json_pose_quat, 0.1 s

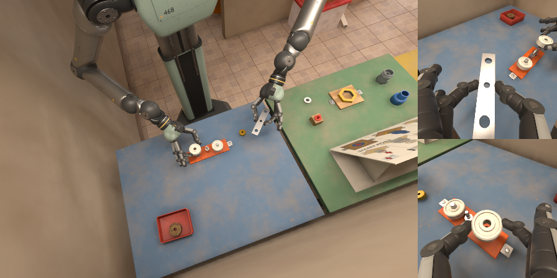R 447 -187 83, 71 36 -60, 51 -86 9, 44, tips 0 -32 145, 23 84 143, 0 29 146, -23 83 143. L 495 106 136, 48 -66 -58, -81 -58 -1, 20, tips 0 19 145, 23 -78 145, 0 -19 146, -23 -78 145. Base. Camera 799 -196 903, -40 9 -91, 45 88 -11
{"right": {"position": [0.447, -0.187, 0.083], "rotation": [0.077, -0.858, -0.255, -0.439], "gripper": 0.044, "thumb": [0.000, -0.032, 0.145], "index": [0.023, 0.084, 0.143], "middle": [0.000, 0.029, 0.146], "ring": [-0.023, 0.083, 0.143]}, "left": {"position": [0.495, 0.106, 0.136], "rotation": [0.209, 0.789, -0.408, 0.410], "gripper": 0.020, "thumb": [0.000, 0.019, 0.145], "index": [0.023, -0.078, 0.145], "middle": [0.000, -0.019, 0.146], "ring": [-0.023, -0.078, 0.145]}, "base": [0.000, 0.000, 0.000]}

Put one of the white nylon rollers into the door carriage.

{"right": {"position": [0.447, -0.187, 0.078], "gripper": 0.029, "thumb": [0.000, -0.019, 0.142], "index": [0.023, 0.089, 0.140], "middle": [0.000, 0.010, 0.141], "ring": [-0.023, 0.081, 0.144]}, "left": {"position": [0.496, 0.106, 0.136], "gripper": 0.005, "thumb": [0.000, 0.004, 0.139], "index": [0.023, -0.077, 0.145], "middle": [0.000, 0.004, 0.137]}}
